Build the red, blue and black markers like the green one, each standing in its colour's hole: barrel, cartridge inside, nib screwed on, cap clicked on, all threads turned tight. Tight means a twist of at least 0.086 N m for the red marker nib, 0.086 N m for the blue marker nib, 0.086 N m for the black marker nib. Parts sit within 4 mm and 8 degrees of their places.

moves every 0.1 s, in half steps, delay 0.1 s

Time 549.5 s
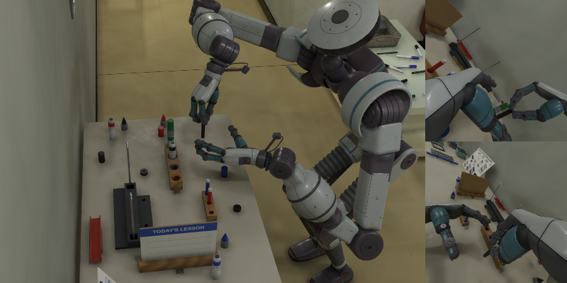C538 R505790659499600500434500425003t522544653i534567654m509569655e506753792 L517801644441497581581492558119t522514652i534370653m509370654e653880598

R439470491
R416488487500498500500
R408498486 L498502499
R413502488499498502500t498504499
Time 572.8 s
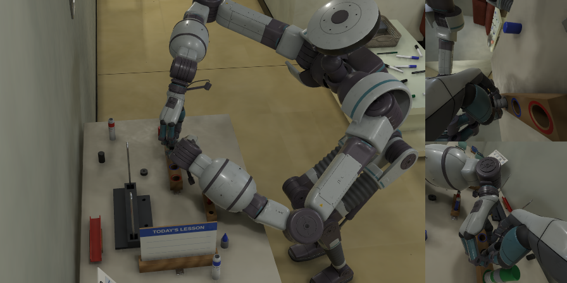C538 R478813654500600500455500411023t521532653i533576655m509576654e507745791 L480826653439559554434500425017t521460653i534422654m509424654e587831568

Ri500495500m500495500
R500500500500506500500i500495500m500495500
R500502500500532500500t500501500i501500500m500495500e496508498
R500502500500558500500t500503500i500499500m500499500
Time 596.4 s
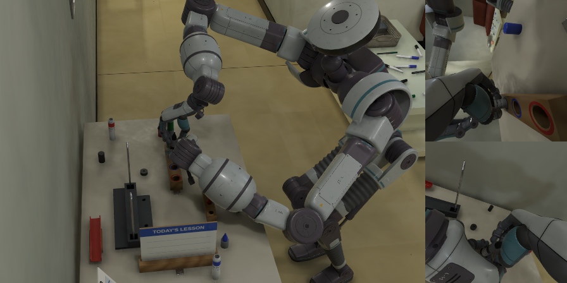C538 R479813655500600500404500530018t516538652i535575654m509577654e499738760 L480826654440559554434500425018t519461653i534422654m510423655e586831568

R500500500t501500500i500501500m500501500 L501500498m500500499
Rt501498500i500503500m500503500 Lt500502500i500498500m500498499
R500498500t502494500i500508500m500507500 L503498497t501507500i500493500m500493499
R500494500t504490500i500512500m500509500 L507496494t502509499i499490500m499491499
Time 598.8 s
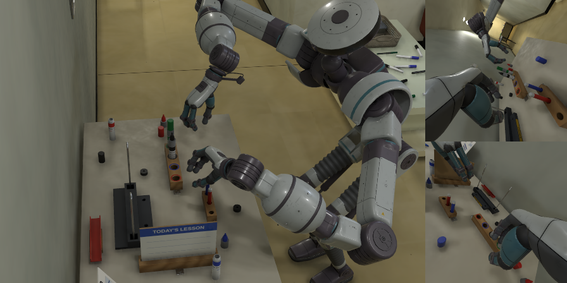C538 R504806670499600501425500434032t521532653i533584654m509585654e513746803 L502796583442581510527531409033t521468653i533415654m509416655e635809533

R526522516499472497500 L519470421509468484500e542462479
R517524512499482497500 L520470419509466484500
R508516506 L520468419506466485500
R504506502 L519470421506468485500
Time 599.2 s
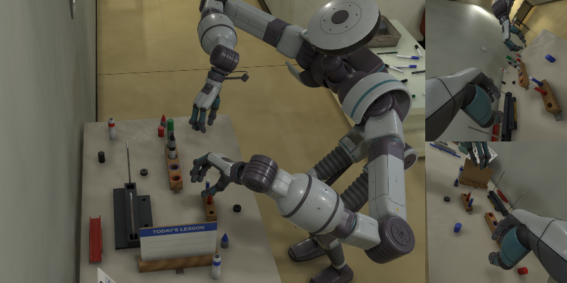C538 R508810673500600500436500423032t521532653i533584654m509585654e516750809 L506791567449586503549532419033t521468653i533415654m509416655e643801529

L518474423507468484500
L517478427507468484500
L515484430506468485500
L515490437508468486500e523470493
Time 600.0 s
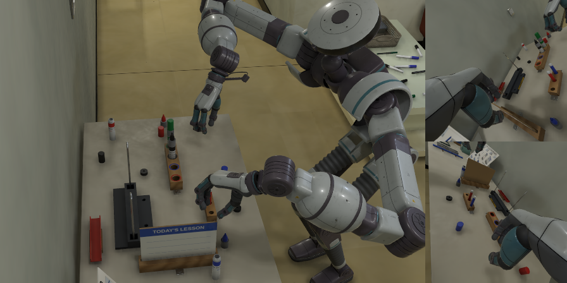C538 R508810673500600500436500423032t521532653i533584654m509585654e516750809 L514786536473596495588522459033t521468653i533415654m509416655e650790526

L508528458507468484500
L507538459506468485500
L504548465506468485500
L504558471507468484500
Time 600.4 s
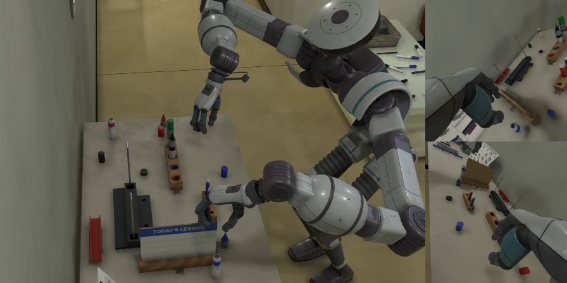C538 R508810673500600500436500423032t521532653i533584654m509585654e516750809 L516793528484599495597514480033t521468653i533415654m509416655e651789526

L503566477507468484500
L501572483506468485500
L500566491505474489500e504508502
L499552497504482491500e502504501
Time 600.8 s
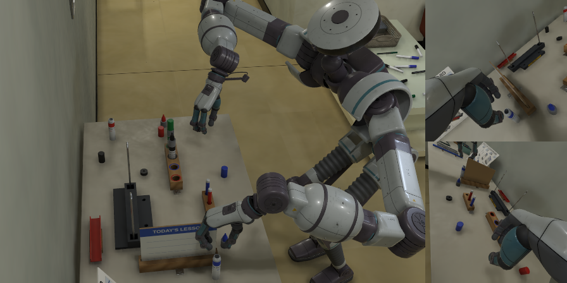C538 R508810672500600500436500423032t521532653i533584654m509585654e516750809 L517809523498600499600502506033t521468653i533415654m509416655e651792526

L498528499502490495500
hold
L500500500
hold
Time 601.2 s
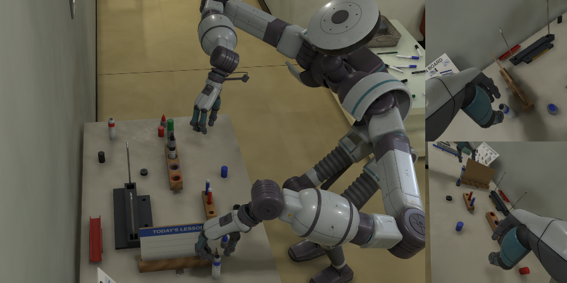C538 R508810673500600500436500423032t521532653i533584654m509585654e516750809 L517813523500600500599500511033t521468653i533415654m509416655e651792526

hold
L500510504
L500522509
L501532507
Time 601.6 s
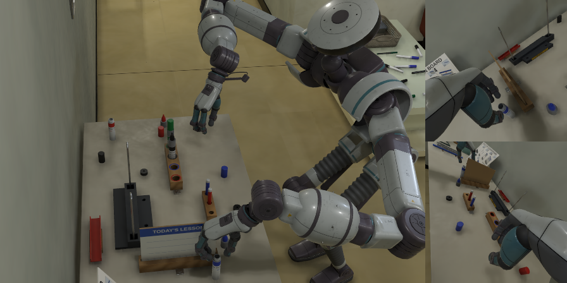C538 R508810673500600500436500423032t521532653i533584654m509585654e516750809 L518816525500600500599500510033t521468653i533415654m509416655e652793526

L501534503
L499532502
L500526500t500499500m500502500
L500518500t500495500i500503501m500505500
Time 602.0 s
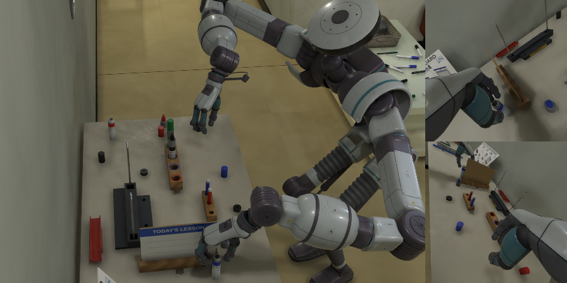C538 R508810672500600500436500423032t521532653i533584654m509585654e516750809 L518822525500600500599500510032t521468653i533415654m509416655e653795527

Lm500506500
L500502500t500495500i500504500m500506500
Lt500496500i500506500m500506500
Lt500496500i500506500m500506500
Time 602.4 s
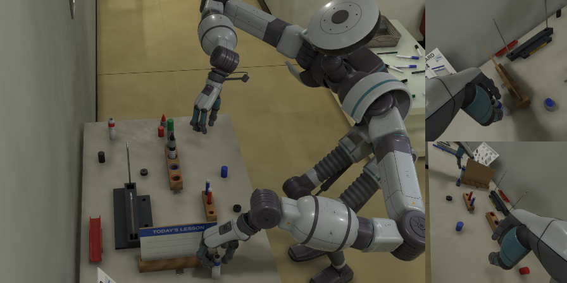C538 R508810673500600500436500424032t521532653i533584654m509585654e516750809 L518823525500600500599500510019t521462653i534421655m509424655e653795527

Lt500496500i500506500m500506500
Lt500501500i500507500m500501500
Li500507500m500500499
Lt500494499i500502499m500504498
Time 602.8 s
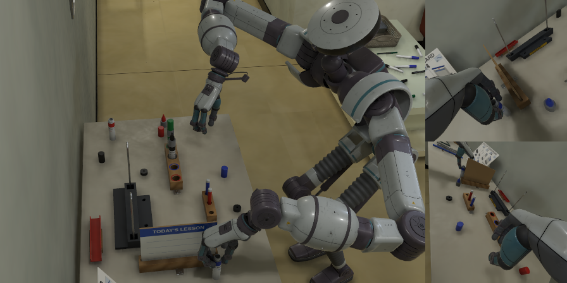C538 R508810673500600500436500423032t521532653i533584654m509585654e516750809 L518823525500600500599500510017t521464654i534427656m509426655e653795527

Lt501489497i499501498m500505498
L500498500t501491498i499500499m500504499
L500482500t501492498
L500458500500502500500t501492498i500504499m500505498
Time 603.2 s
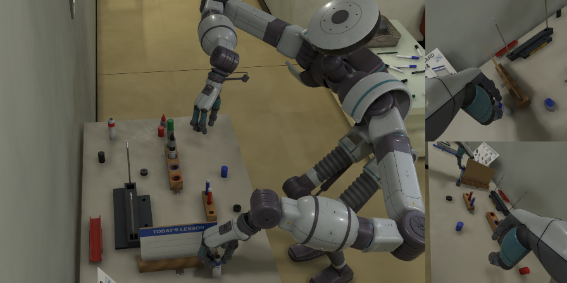C538 R508810672500600500436500423032t521532653i533584654m509585654e516750809 L518820525500600500599500510016t522461653i534425655m509426655e653795527

L501428503500504500500
L499406506500504500500
L497396512500504500500e467470496
L493392516500506500500e462466497
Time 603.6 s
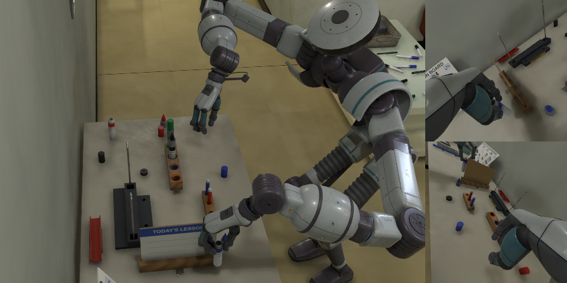C538 R508810673500600500436500424032t521532653i533584654m509585654e516750809 L517803526500600500600500508015t522461653i534426655m509426655e648790526

L491394525500506500500
L490398533500506500500
L488402543500506500500
L484406552501506498500
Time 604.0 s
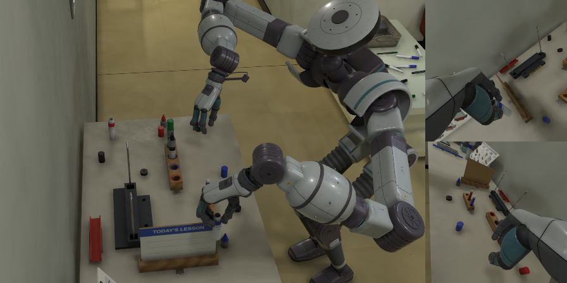C538 R508810672500600500436500423032t521532653i533584654m509585654e516750809 L515780533499600500600501503015t522461653i534426655m509426655e638784526

L480414561499506497500
L476420570498506499500e439464510
L474430580500506500500
L473438586500506500500
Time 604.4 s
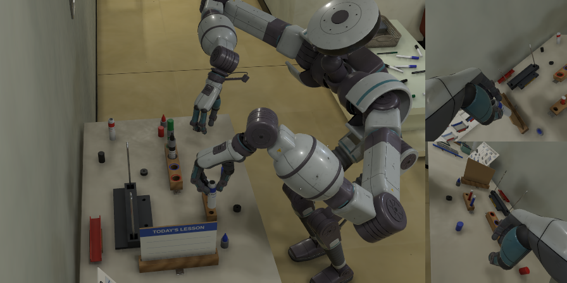C538 R508810673500600500436500424032t521532653i533584654m509585654e516750809 L510761550500600500600500498015t522461653i534426655m509426655e624776528

L471450590500506500500
L470458594500506500500
L468468597500506500500
L469474602500506500500e439478526
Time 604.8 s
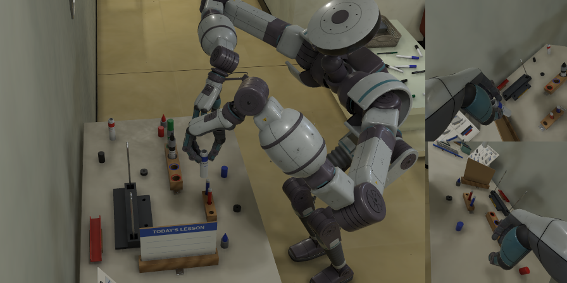C538 R508810672500600500436500424032t521532653i533584654m509585654e516750809 L504753568500600500600500494015t522461653i534426655m509426655e609772533

L468482604502506501500e440480528
L468486604502506501500e441484529
Re502494501 L469494602500506500500
L467500601500506500500
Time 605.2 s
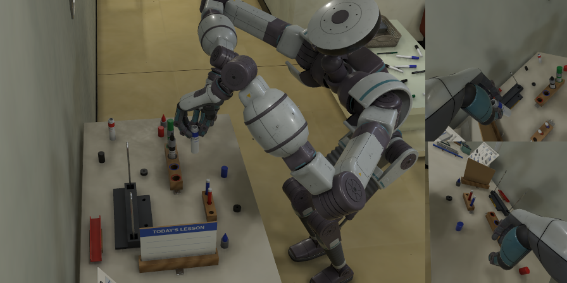C538 R508810672500600500436500423032t521532653i533584654m509585654e516750809 L496751593500600500599500489015t522461653i534426655m509426655e596768540

L466506603502506501500
L469516602502506501500
L469530600500506500500
L470540594500506500500
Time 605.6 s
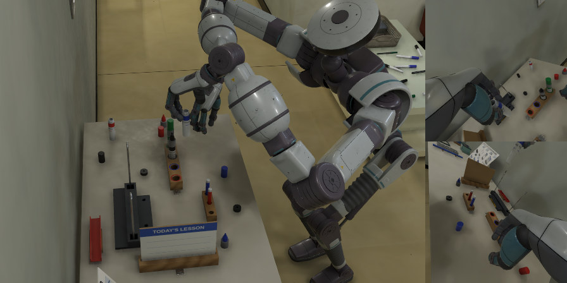C538 R508810673500600500436500423032t521532653i533584654m509585654e516749809 L489755615501600500599499485015t522461653i534426655m509426655e583768549

L471552586502506501500
L475562577502508501500
L481574564500508500500e481536518
L484580552499506502500
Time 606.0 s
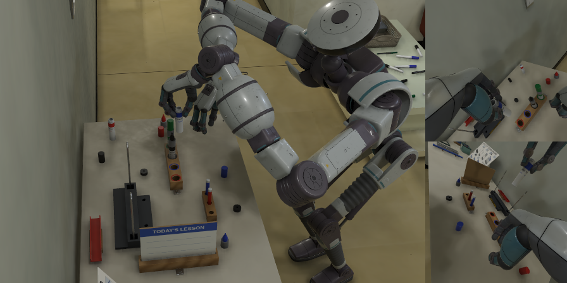C538 R508810673500600500436500424032t521532653i533584654m509585654e516749809 L484767630501600500598499480015t522461653i534426655m509426655e575774555

L486586542502506501500t501491498i499504499m499506497
L487590534502506501500t501492498i499503499
L490594524500504500500
L495594517500504500500m500505498e512550499
